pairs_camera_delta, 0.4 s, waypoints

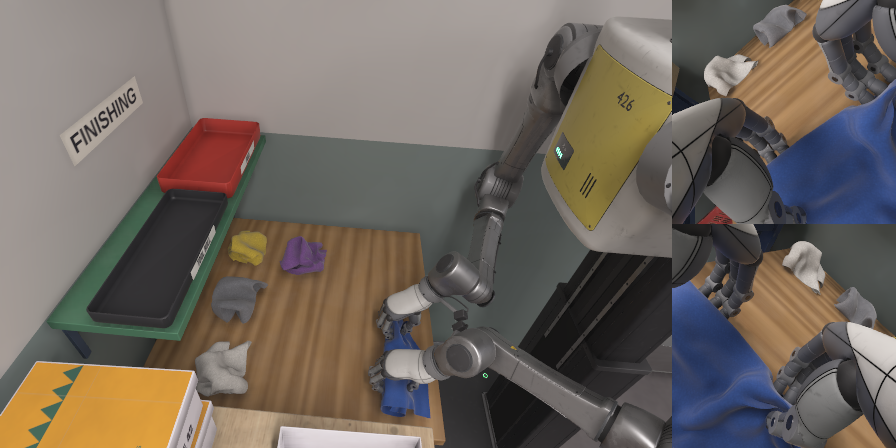R 154 275 977, -5 75 66, -99 3 -10, 15, tips 16 35 134, 24 67 135, 7 64 134, -12 62 131. L 137 361 881, -4 75 66, 97 20 -16, 51, tips 13 -17 134, 25 -84 136, 6 -83 135, -11 -81 131. Base. Camera 885, 4 -75 -66

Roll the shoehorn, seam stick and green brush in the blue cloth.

R: position x=-7 y=-8 z=-6 rotation rx=+0.3 ry=-3.3 rz=+3.8 grip=-3 thumb thumb_x=+0 thumb_y=+2 thumb_z=-1 index index_x=+0 index_y=-1 index_z=+0 middle middle_x=+0 middle_y=+0 middle_z=+0 ring ring_x=+0 ring_y=+0 ring_z=+0 | L: position x=-7 y=-8 z=-6 rotation rx=+0.4 ry=-3.5 rz=+4.1 grip=-15 thumb thumb_x=+1 thumb_y=-13 thumb_z=-2 index index_x=+0 index_y=+8 index_z=-1 middle middle_x=+0 middle_y=+4 middle_z=+0 ring ring_x=+0 ring_y=+1 ring_z=+0
